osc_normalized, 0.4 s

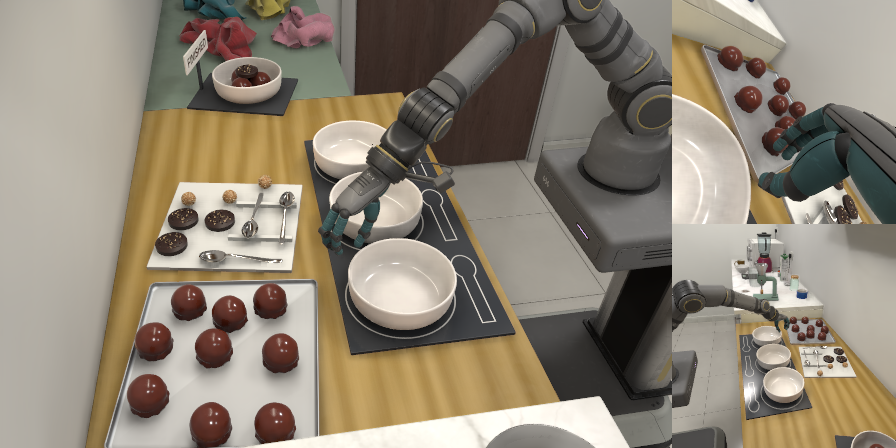R 623 198 98, 16 7 -98, 90 40 18, 26, tips 13 20 104, 18 59 105, 3 59 106. Base. Camera 748 859 697, -12 -76 -64, -99 16 0

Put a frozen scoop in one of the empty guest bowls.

[-0.004, -0.012, 0.009, 0.000, 0.000, 0.000, 0.35, 0.000, 0.000, 0.000, 0.000, 0.000, 0.000, 0.000, 0.000, 0.000, 0.050, 0.101, 0.000]
